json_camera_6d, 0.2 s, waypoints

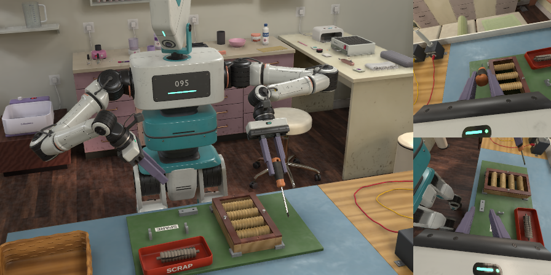R -143 123 1559, 62 64 46, 24 40 -88, 43. L 221 103 1517, 19 93 -32, -97 12 -21, 30. Base. Camera 927, -3 -91 -42
{"right": {"position": [-0.143, 0.123, 1.559], "rotation": [0.750, -0.655, -0.092, 0.241, 0.401, -0.884], "gripper": 0.043}, "left": {"position": [0.221, 0.103, 1.517], "rotation": [0.151, -0.352, -0.924, -0.971, 0.124, -0.206], "gripper": 0.030}, "base": [0.000, 0.000, 0.000]}

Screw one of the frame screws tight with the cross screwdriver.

{"right": {"position": [-0.143, 0.123, 1.559], "rotation": [0.749, -0.655, -0.093, 0.242, 0.401, -0.884], "gripper": 0.043}, "left": {"position": [0.212, 0.093, 1.510], "rotation": [0.180, -0.191, -0.965, -0.971, 0.123, -0.205], "gripper": 0.000}, "base": [0.000, 0.000, 0.000]}
